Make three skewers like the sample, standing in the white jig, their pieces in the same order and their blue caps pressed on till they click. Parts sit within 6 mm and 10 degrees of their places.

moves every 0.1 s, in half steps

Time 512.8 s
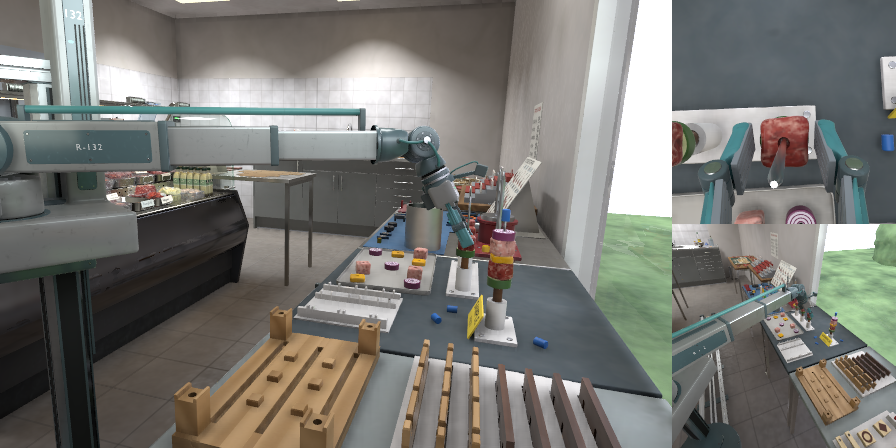C512 R570559493548587486471500404045e518511497

R424496540500496500500
R412500564500490500500
R424512594500482500500
R443522615500476500500
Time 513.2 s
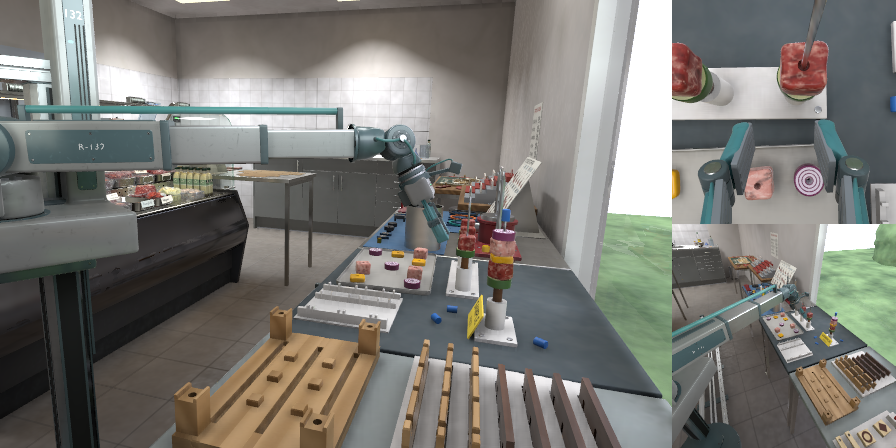C512 R557559503549586488475500403045e505511504

R461532630500472500500
R468534637500470502500
R470534637500468502500
R470534637500468500500
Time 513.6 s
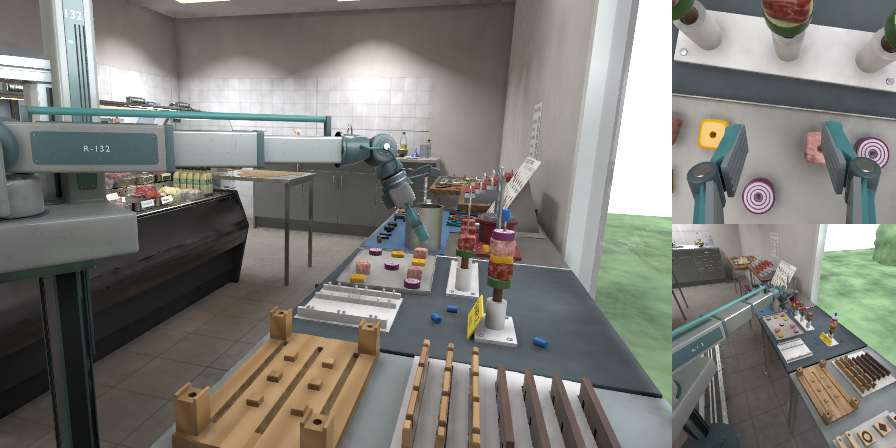C512 R551564525550587496492500400055e499515519

R470534637500468500500
R470534637502470500500
R473532632502470500500
R475530622502472500500
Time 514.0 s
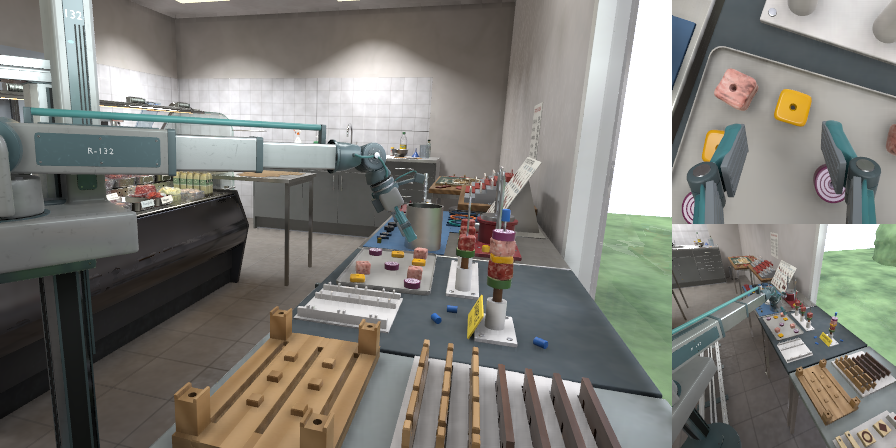C512 R547569544550587503507500400055e495520534

R478526600500478500500
R484518572500484500500
R490510541500490500500
R495504520
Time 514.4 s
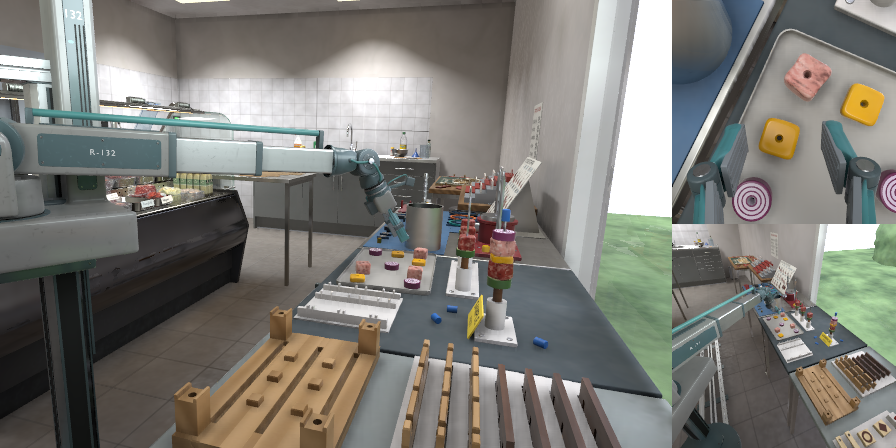C512 R543573560549587509519500402055e493523544

hold
hold
hold
R500502500500508500489
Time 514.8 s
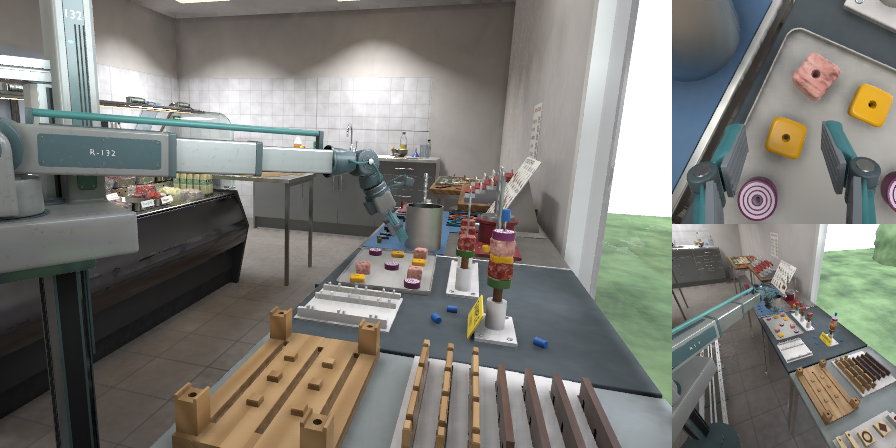C512 R543574562549587510521500402055e493523545

R500504500500516500500
R500508500500528500500
R500510500500536500500
R500510500500542500500
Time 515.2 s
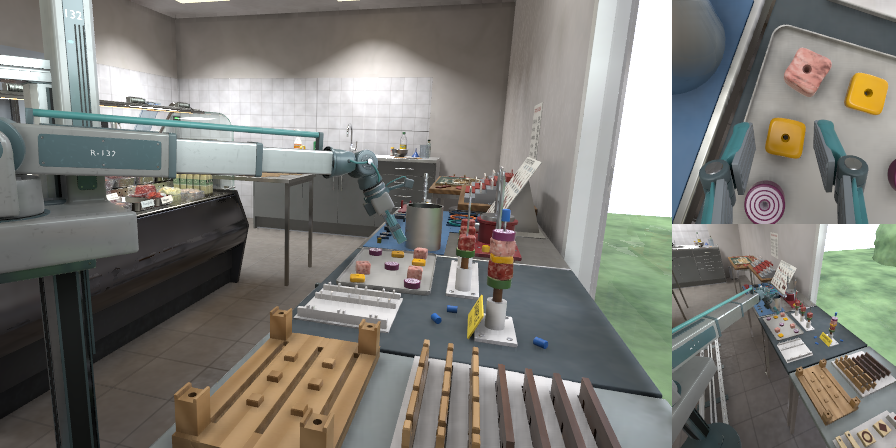C512 R543575562550587503505500400044e492524548

R500514502500542500500
R500526502500534500500
R500540500500522500500
R500548498500512500500
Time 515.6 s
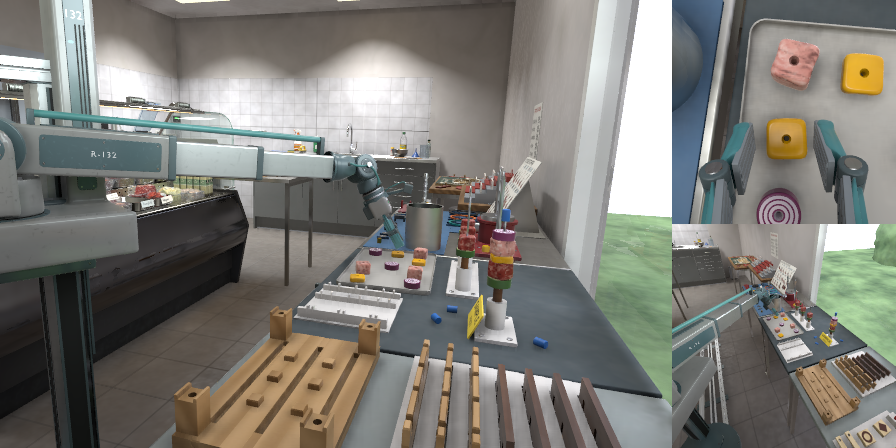C512 R543580562550587494487500401044e493528553

R500546498
R500532500
hold
hold
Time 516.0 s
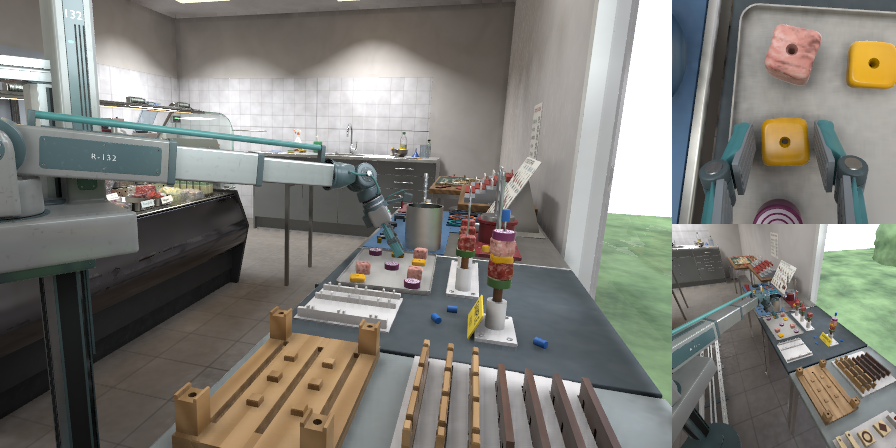C512 R543585562549587493486500401044e493533554

R500502500500500500488
hold
hold
hold
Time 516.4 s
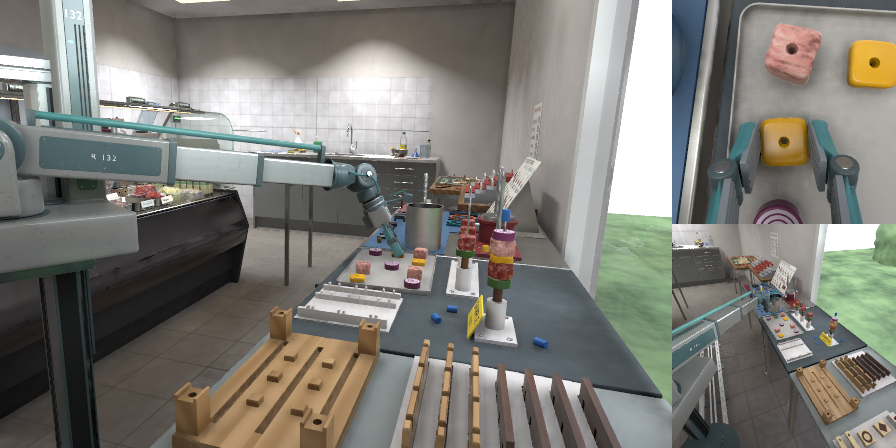C512 R543585562550587493486500401035e493533554

hold
hold
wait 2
R500476500
R500448500
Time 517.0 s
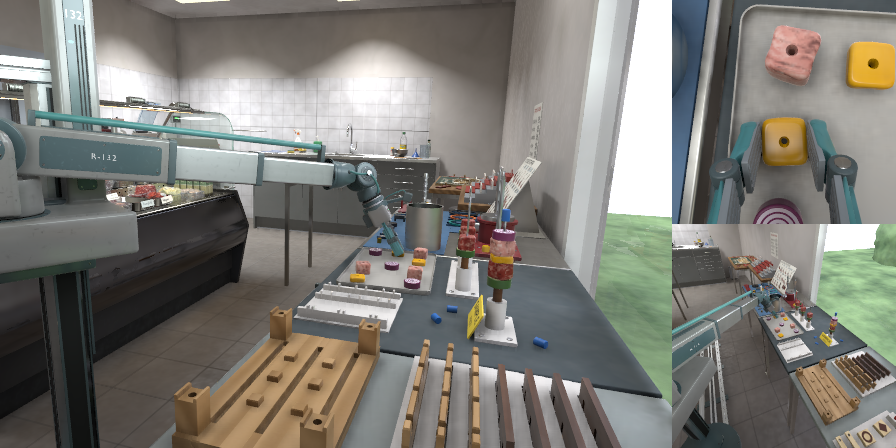C512 R543583562550587493486500401034e493533554

R505410495500502500500
R510386489500504500500
R519370482500506500500
R525364477500510500500
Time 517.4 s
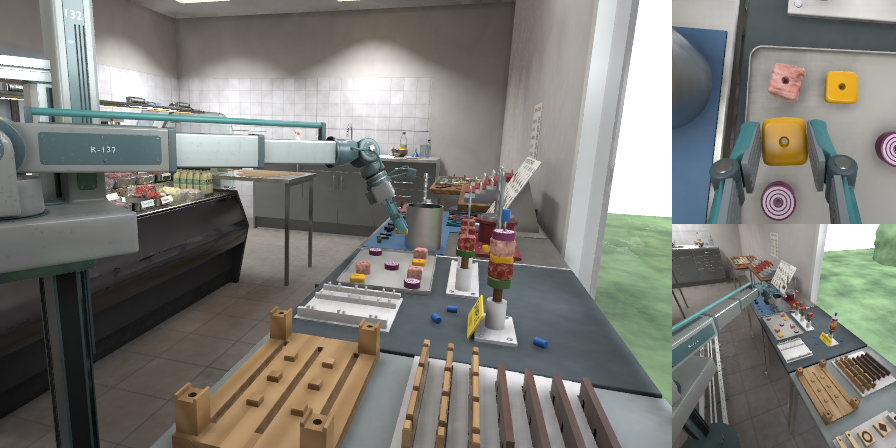C512 R545565560549587492483500401034e494518553

R530362474500510500500
R530364472500512500500
R530364472500512500500
R534366471500512500500
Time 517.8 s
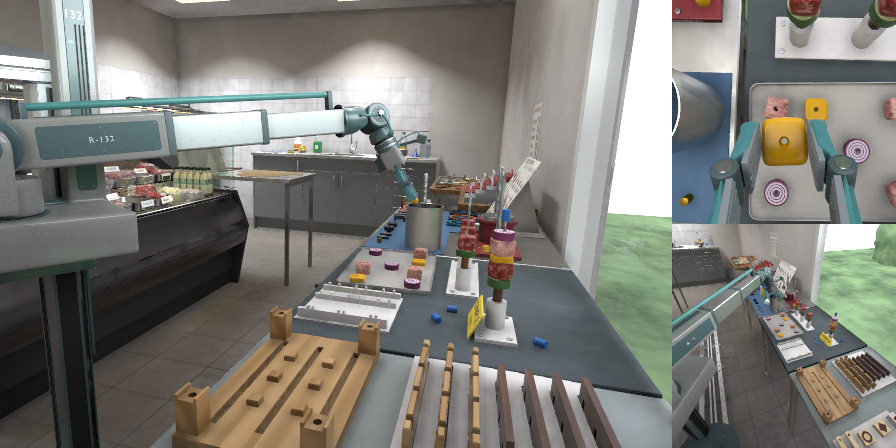C512 R550542556549587489477500403034e499498551

R551378465500510500500
R574400460500508500500
R601436456500506500500
R618470454498506500500
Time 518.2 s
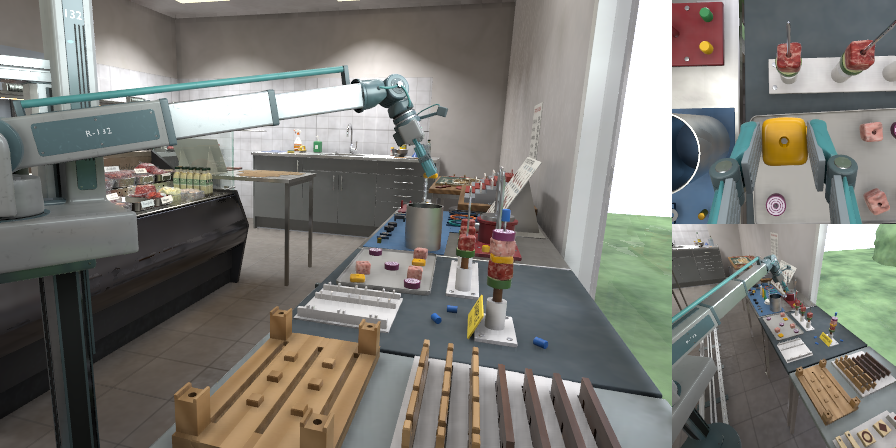C512 R560527550548587487473501404034e510482547

R626496453
R619510458
R598514465
R572514476
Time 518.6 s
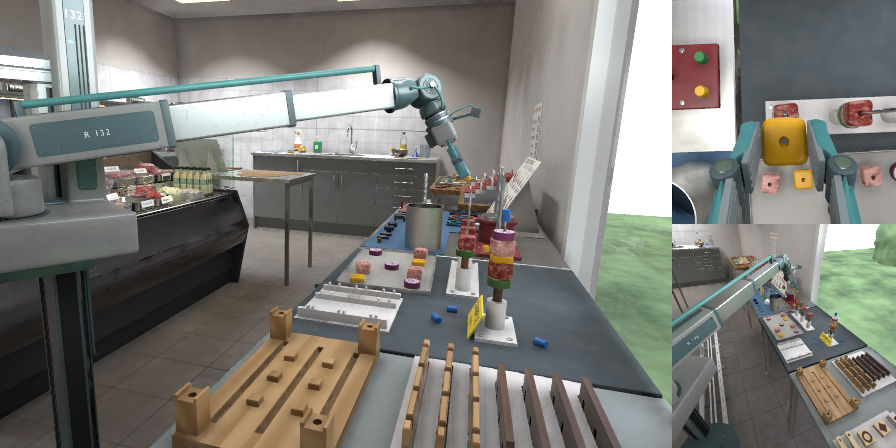C512 R581527542547587485471500404034e529482542

R542510486
hold
hold
hold
hold
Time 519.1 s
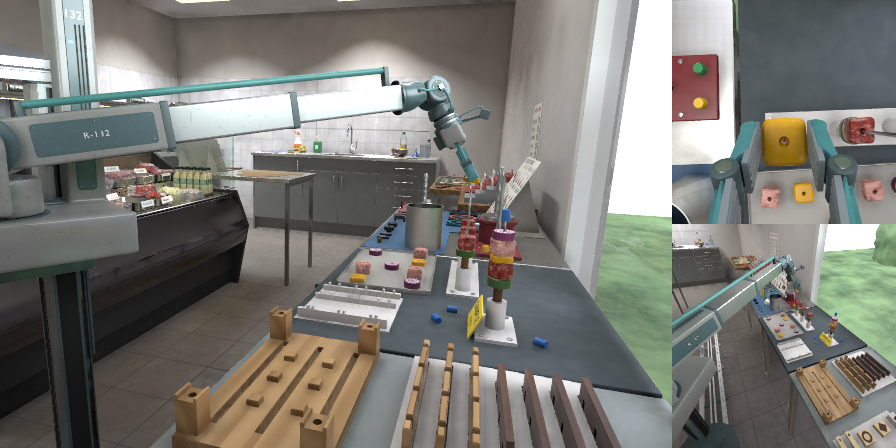C512 R585528541548587485471500404034e534483541

R500516500
R500532500
R500550500
R502564500
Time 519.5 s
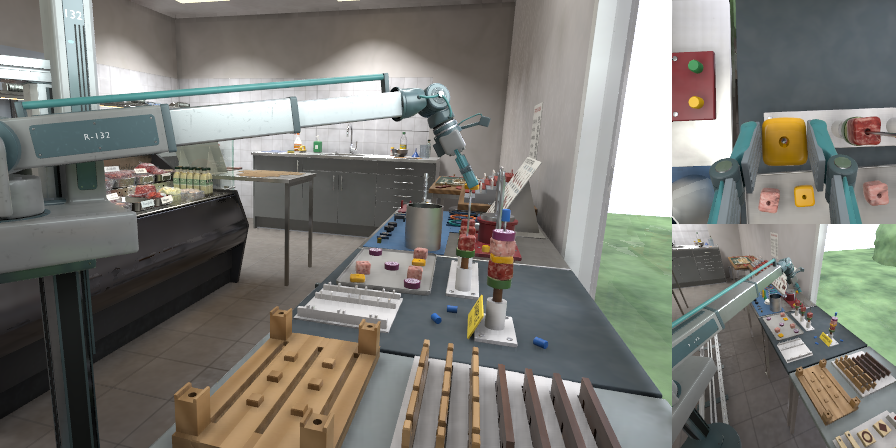C512 R585533541548587485471500404034e534487541

R500582500
R500598500
R500594500
R500574500500500500513
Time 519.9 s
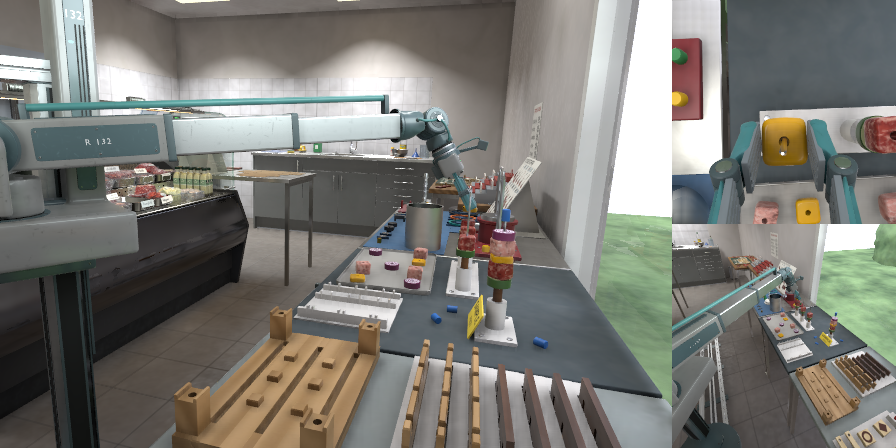C512 R585547541548587485471500404034e534500541

R500544500
hold
R500508500
hold
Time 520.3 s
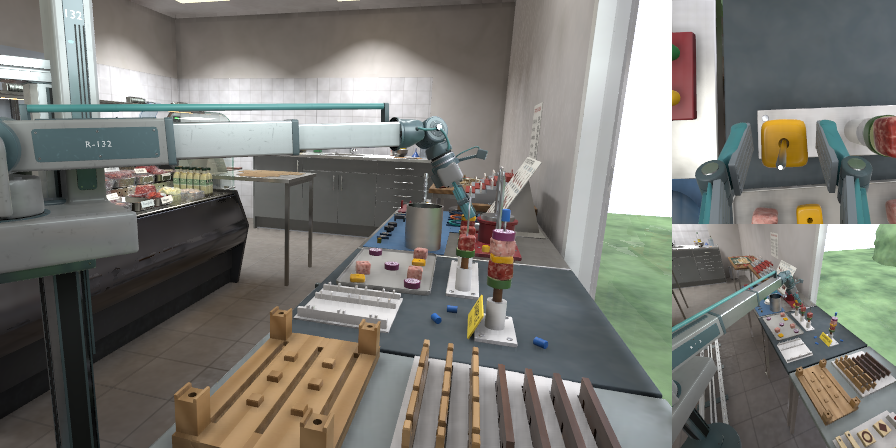C512 R585553541548587485471500404047e534505540

hold
hold
hold
hold
R477496507
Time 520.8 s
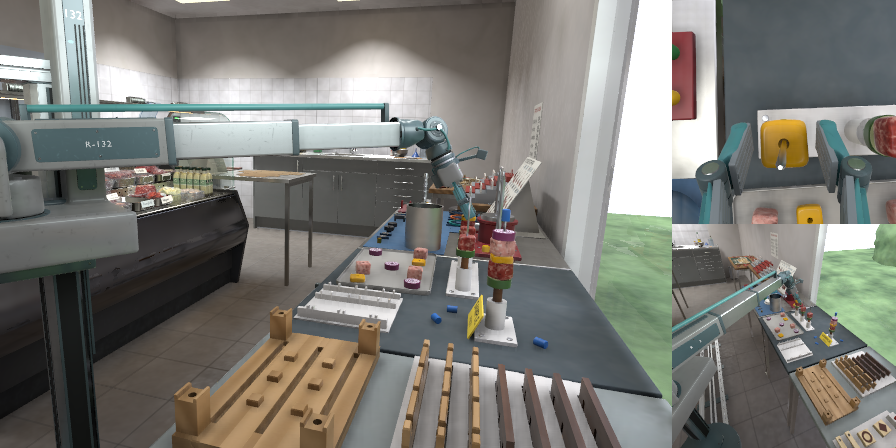C512 R585553541548587485471500404047e534505540

R454496514
R421504519
R402518520
R397550512500498500500
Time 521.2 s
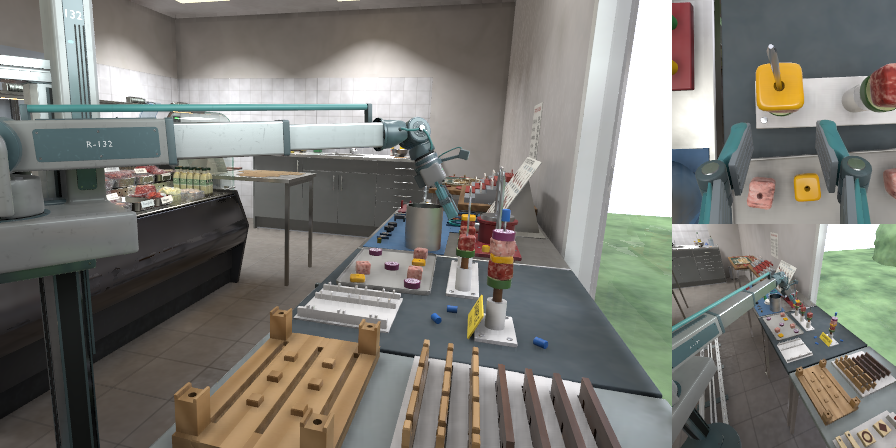C512 R572554544548587485471500404047e524505542

R405576503500496500500
R416592496
R428592492500496500500
R443574492502496500500
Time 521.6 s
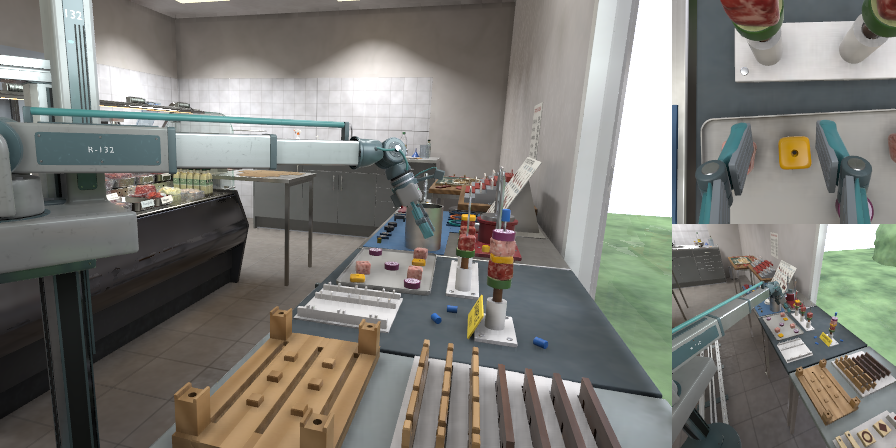C512 R558568544548586486473500404047e509517541

R459554492
R476532497
hold
hold
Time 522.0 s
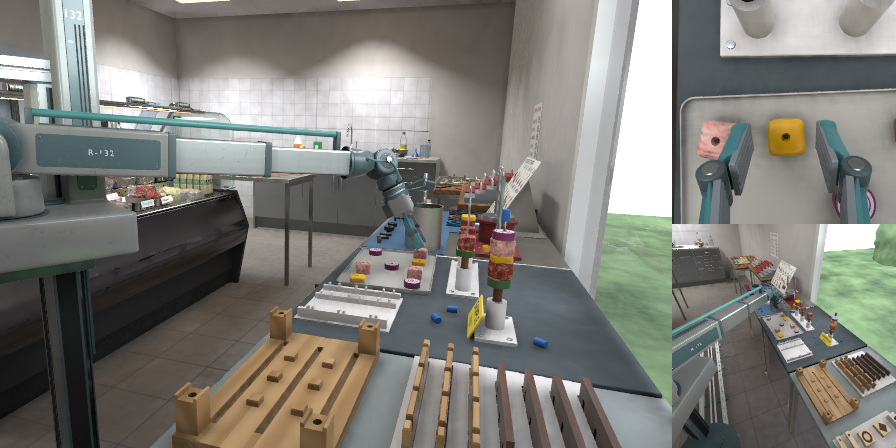C512 R554574543548587488474501403047e504524540

hold
hold
R500514500
R500530500
R500544500500498500500
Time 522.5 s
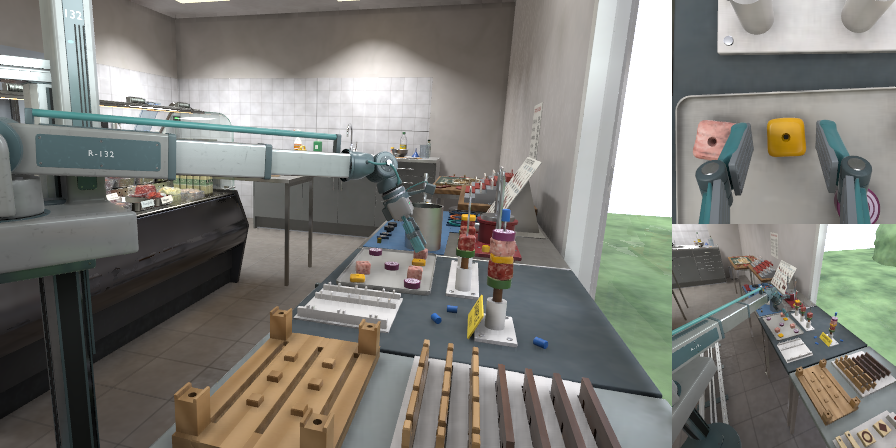C512 R554576543548587488474501403047e504525540

R500548500
R500546500
R500538500
R500524500
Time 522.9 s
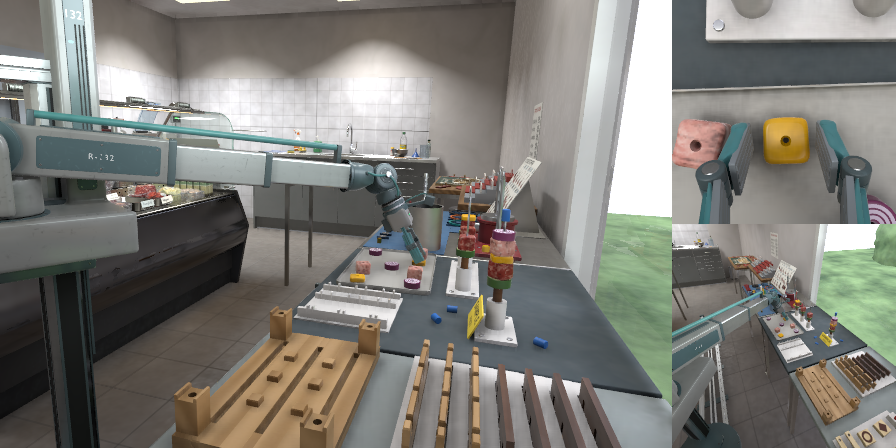C512 R554584543548587488475501403047e504532540

hold
hold
R500500500500500500484
hold
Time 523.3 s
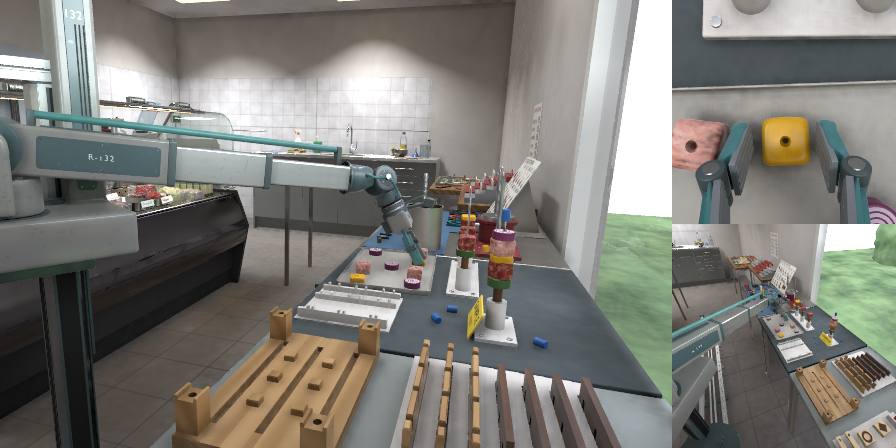C512 R554585543548587488475501403046e504533540

hold
hold
hold
hold
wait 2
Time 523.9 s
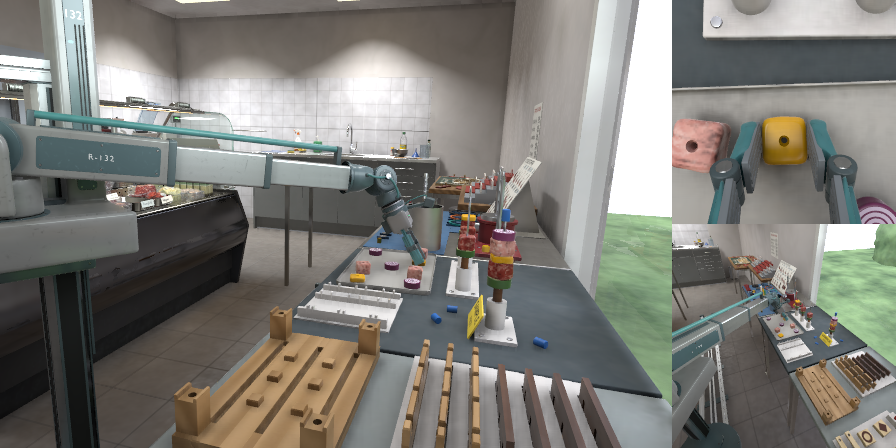C512 R554585543549587488475501403034e504533540

R500478498
R500450498
R499414494
R496390487
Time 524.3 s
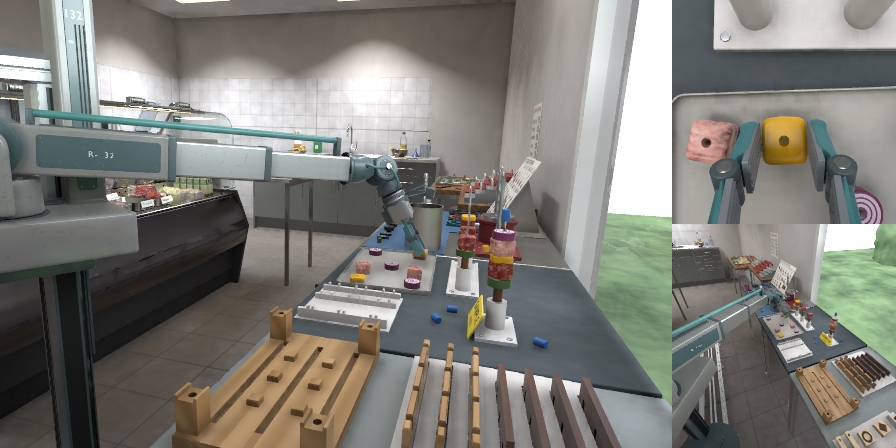C512 R554576542549587488475501403034e504527539

R493376477500502500500
R490370468
R487368464500504500500
R487366462
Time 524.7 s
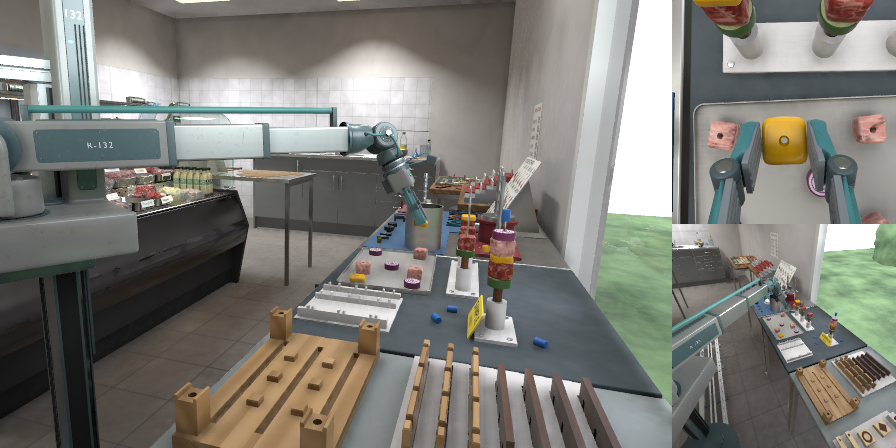C512 R553557538548587488474501403034e502509535

R487366462498504500500
R491368460
R506376454
R530390448500502500500
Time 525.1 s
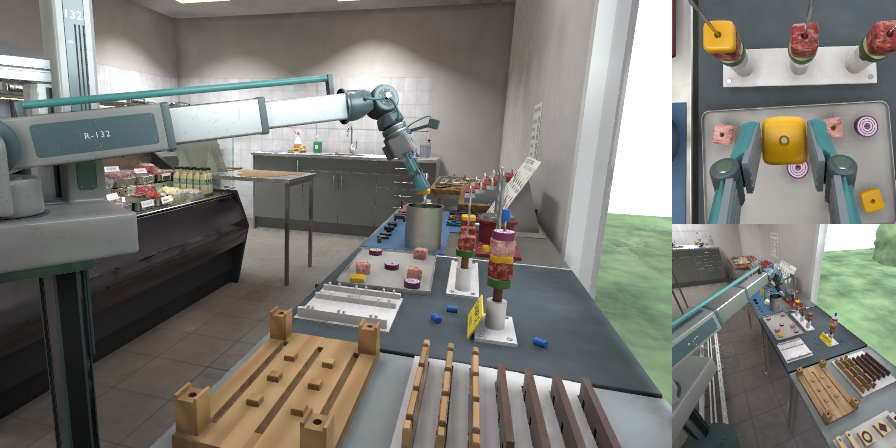C512 R552533531548587486472500404034e501490530

R565426443
R593462443500502500500
R609494445
R610510453
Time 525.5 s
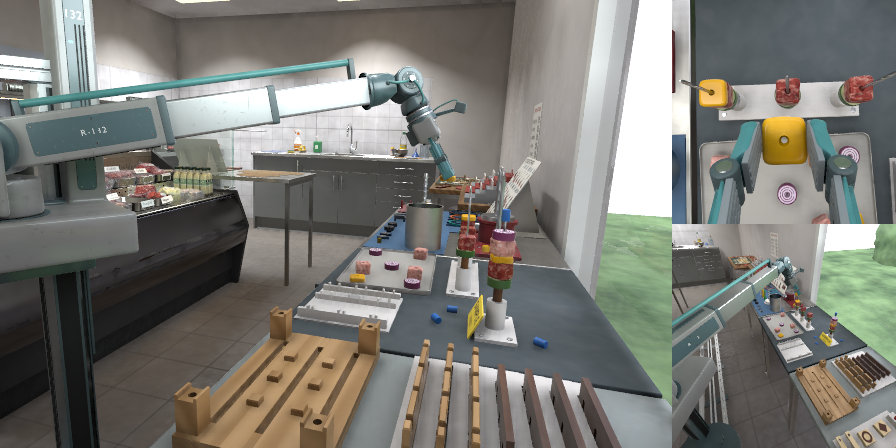C512 R564526522548587486472500404034e514481523

R590516464
R566514477
R538510487
hold
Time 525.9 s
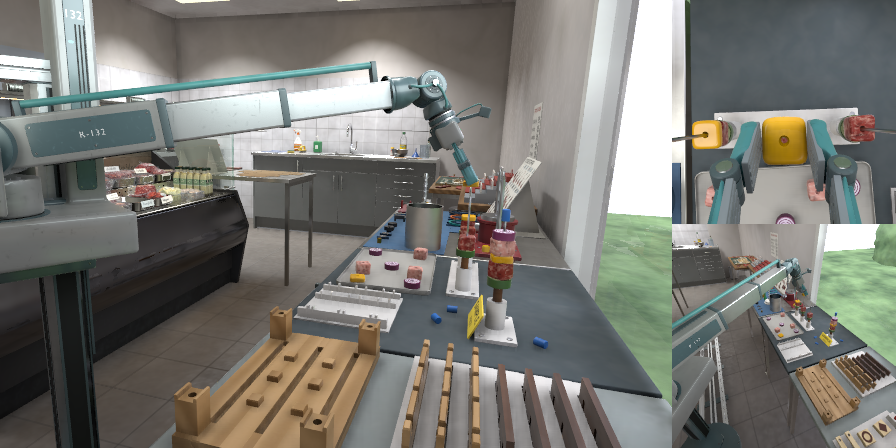C512 R577528517548587486471500404034e526483519

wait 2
R500500500
hold
R500508500
R500522500
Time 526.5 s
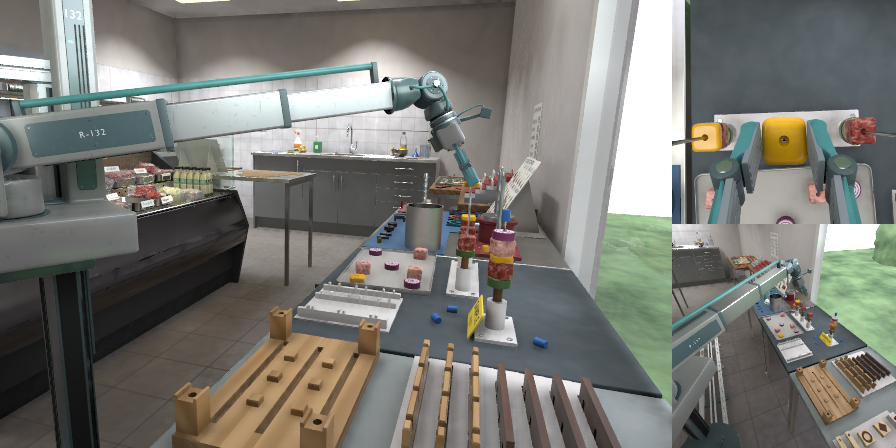C512 R577529517548587486471500404034e526483518

R500540500
R500556500
R500574500
R500592500
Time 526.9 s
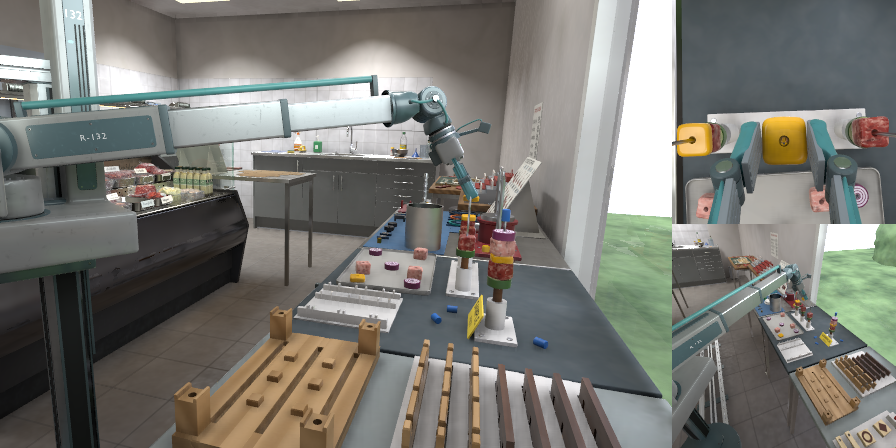C512 R577537517548587486471500404034e526491518

R500598500
R498586500
R498560500500500500513
hold
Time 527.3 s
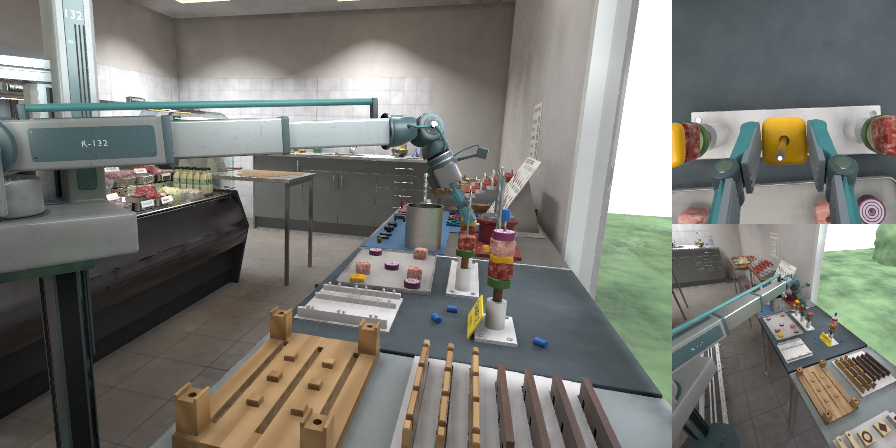C512 R577551517548587486471500404034e526503518

R500512500
hold
hold
hold
R479498507
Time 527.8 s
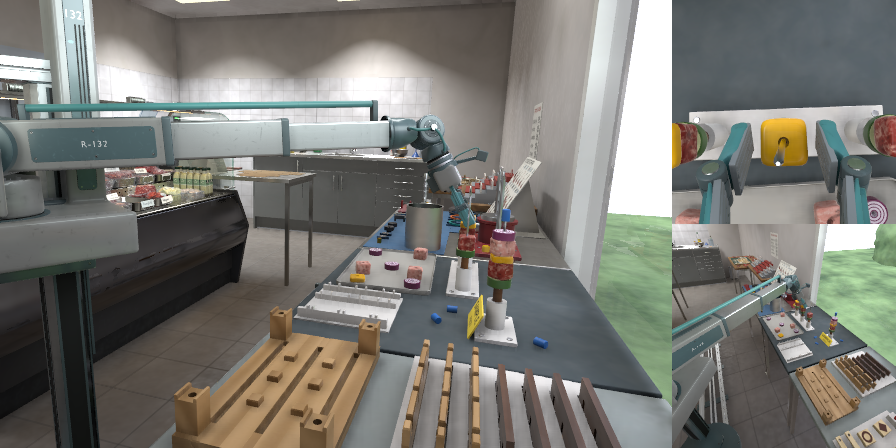C512 R577553517548587486471500404047e526505518

R456496514500500500497
R421496517
R399500514500496500500
R385516500500492500500
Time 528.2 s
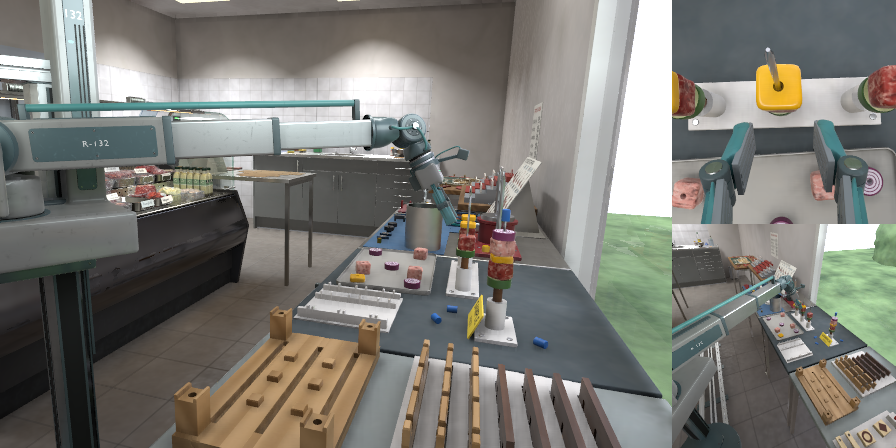C512 R565552520548587486472500404044e516505520

R381530487500488500500
R380544475500486500500
R381548469500484500500
R383550467500484500500
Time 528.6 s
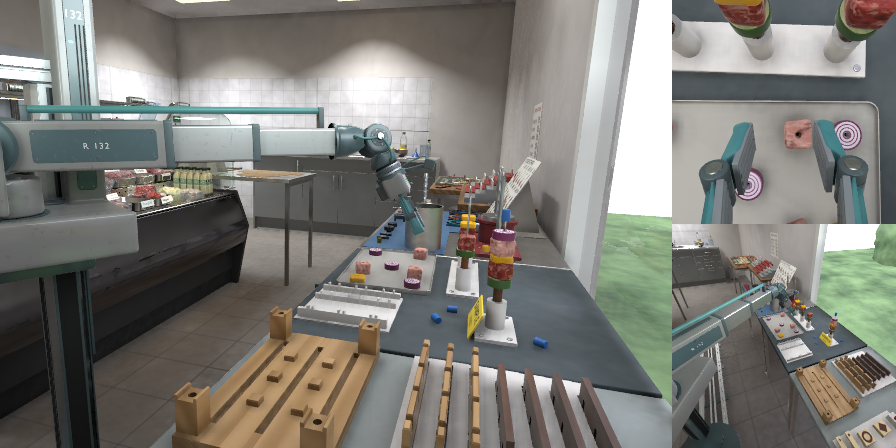C512 R545559516549586490480500402044e495510515

R383550467500484502500
R384552465500484502500
R384550465500482502500
R390548466500484500500
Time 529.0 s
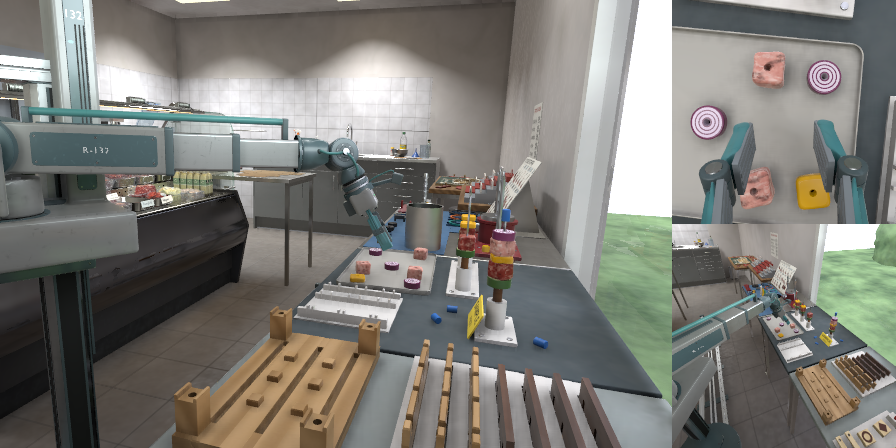C512 R528567511550587494488500401044e476517507

R399544470500486500500
R421534477500488500500
R440526483
R465514491500494500500
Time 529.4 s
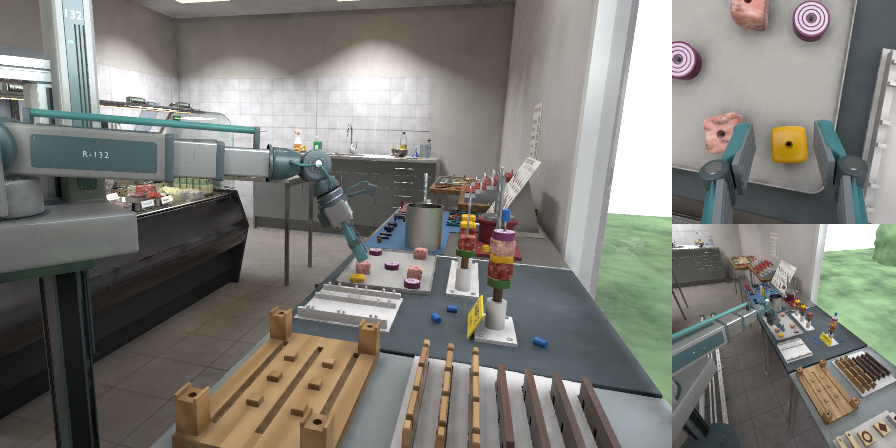C512 R513573506550586498496500400044e461523501

hold
hold
hold
hold
R500516500500500502504
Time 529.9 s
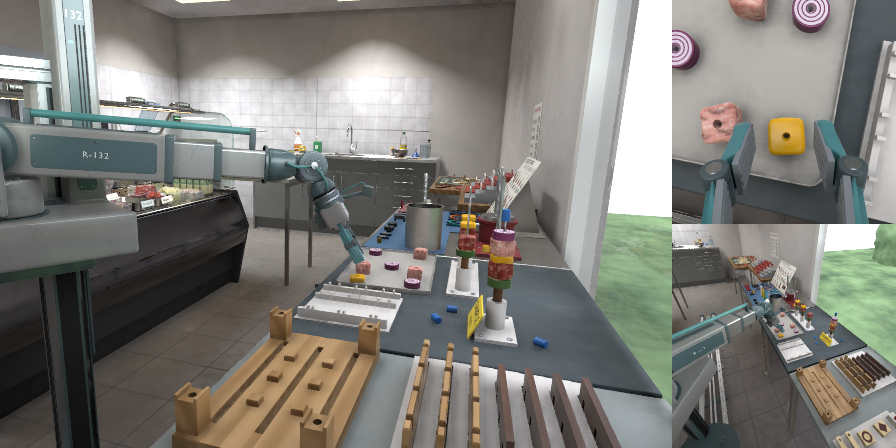C512 R511574506550586499497500400044e459523500

R500530498
R500544498500502500500
R500548498
R500544500
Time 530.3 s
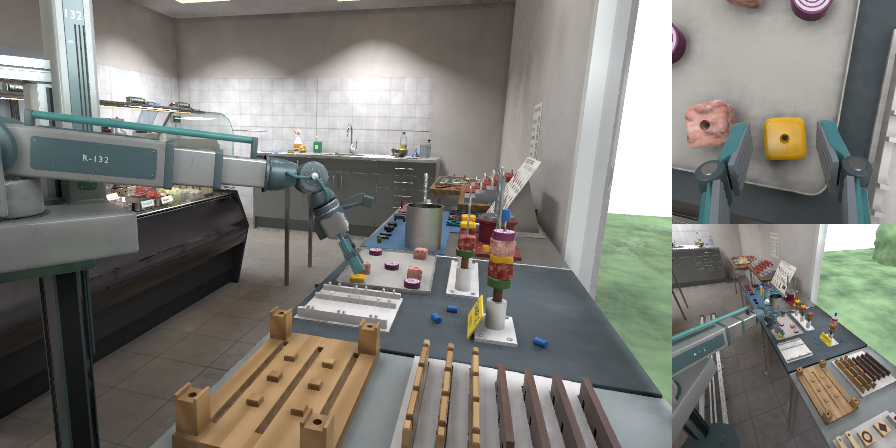C512 R511581506550587498496500400048e459528500

R500538500
R500524500
hold
hold
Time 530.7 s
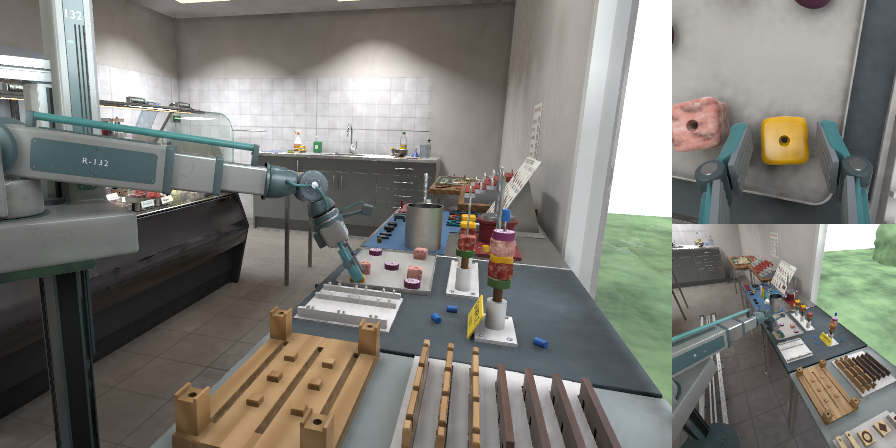C512 R511585506550587498496500400048e459532500

R500502500500500500484
hold
hold
hold
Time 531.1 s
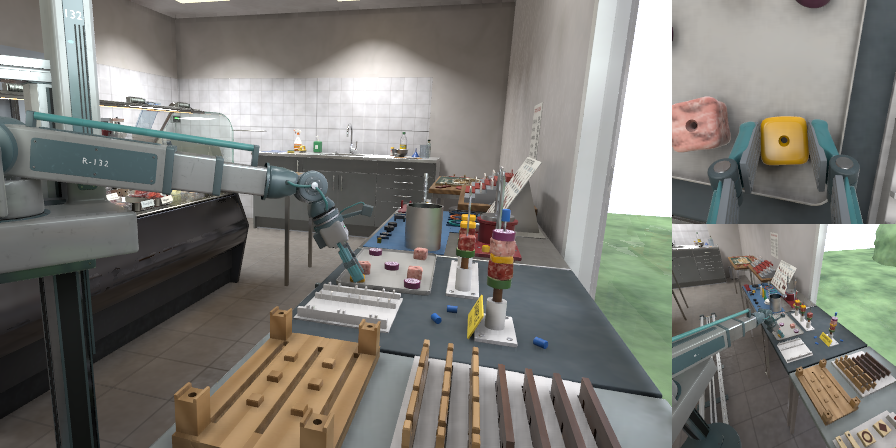C512 R511585506550586498496500400035e459532500

hold
hold
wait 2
R500474500
R502444500
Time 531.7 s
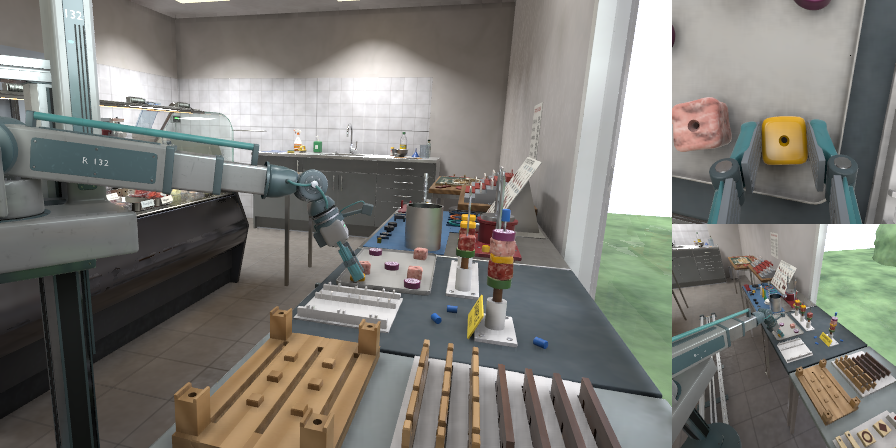C512 R511584506550587498496500400034e459532500

R512406498500502500500
R525382495
R544372492500506500500
R560370488500508500500
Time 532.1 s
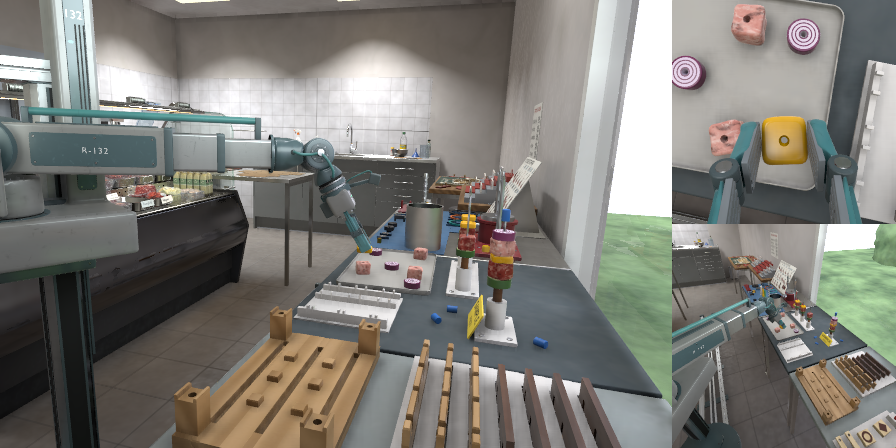C512 R515567505550587497495500400034e462517500

R577376485500512500500
R589382482500514500500
R598388480500516500500
R602392480500518500500
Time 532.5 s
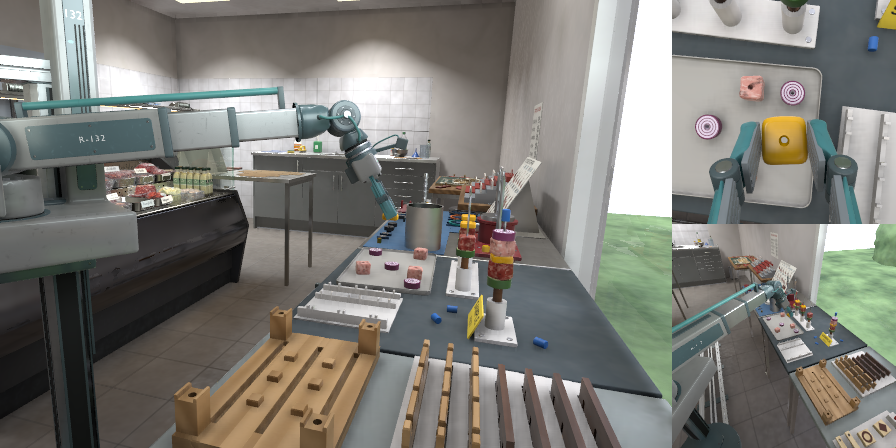C512 R530545502549587493486500401034e476500500

R604396480500518500500
R604398478500518500500
R610410477500518500500
R617428476500518500500
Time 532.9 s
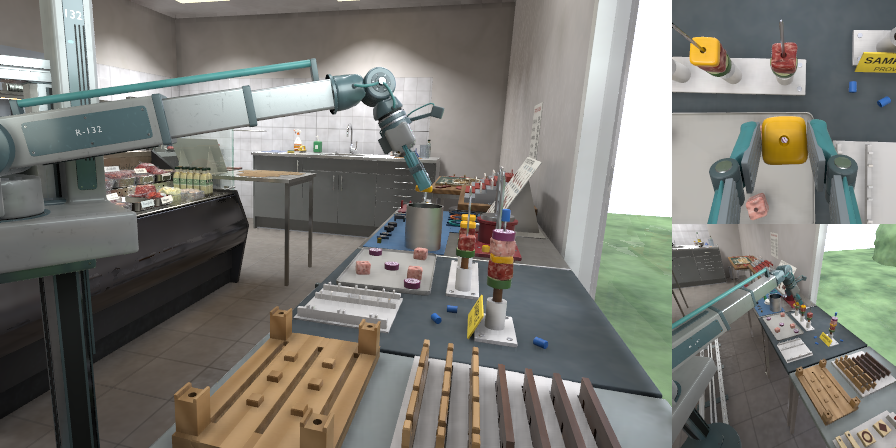C512 R548528498548587488476500403034e494485500

R621466475500514500500
R617500472
R599518474
R574520478500502498500
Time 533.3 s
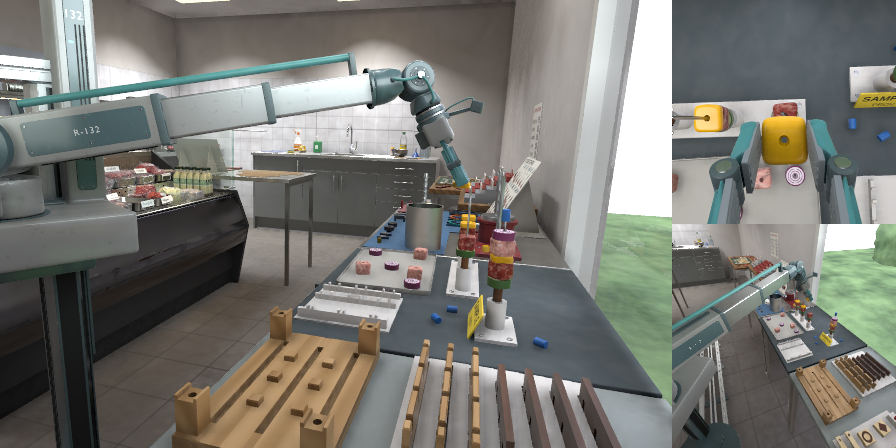C512 R566527494547587486471500404034e514482498

R542514488
R519506495
hold
hold
hold
